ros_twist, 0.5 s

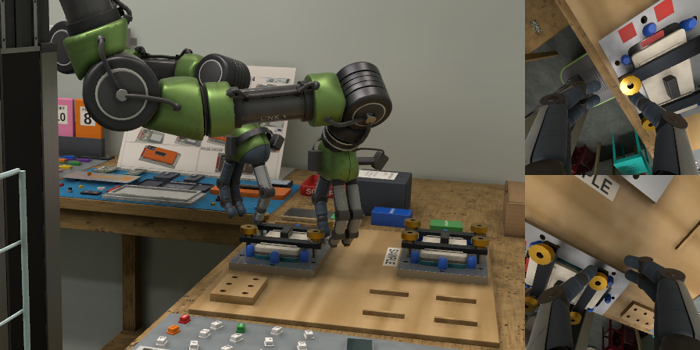R 454 44 66, 0 0 -100, 60 -80 0, 38, tips 0 -31 147, 12 24 146, -12 25 146. L 286 132 66, 0 0 -100, 83 -56 0, 39, tips 0 32 147, 12 -24 146, -12 -25 146. Base. Camera 669 -1224 411, -25 95 -20, 97 26 3

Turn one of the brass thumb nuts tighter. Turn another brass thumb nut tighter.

right_twist: {linear: {x: -0.031, y: -0.057, z: -0.001}, angular: {x: 0.00, y: 0.00, z: 0.00}}
right_gripper: {position: 0.030}
right_thumb: {thumb_x: 0.000, thumb_y: 0.007, thumb_z: -0.002}
right_index: {index_x: 0.000, index_y: 0.000, index_z: 0.000}
right_middle: {middle_x: 0.000, middle_y: 0.000, middle_z: 0.000}
left_twist: {linear: {x: 0.009, y: 0.059, z: 0.000}, angular: {x: 0.00, y: 0.00, z: 0.00}}
left_gripper: {position: 0.029}
left_thumb: {thumb_x: 0.000, thumb_y: -0.015, thumb_z: -0.004}
left_index: {index_x: 0.000, index_y: 0.000, index_z: 0.000}
left_middle: {middle_x: 0.000, middle_y: 0.000, middle_z: 0.000}
cmd_vel: {linear: {x: 0.000, y: -0.001}, angular: {z: -0.002}}
